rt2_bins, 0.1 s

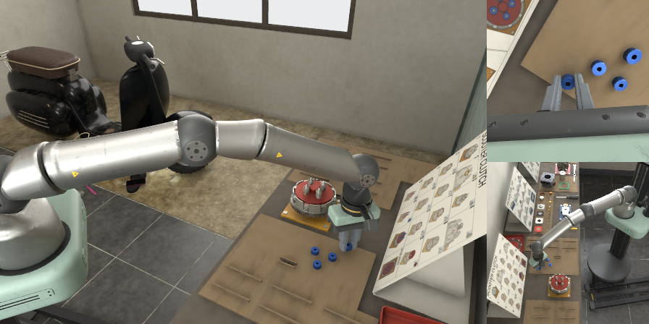R 744 -167 813, 0 0 -100, -99 14 0, 18. Base. Camera 289 -691 1506, 28 78 -56, 94 -35 -3

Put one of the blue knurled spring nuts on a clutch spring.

0 129 131 140 128 128 147 228 128 128 128
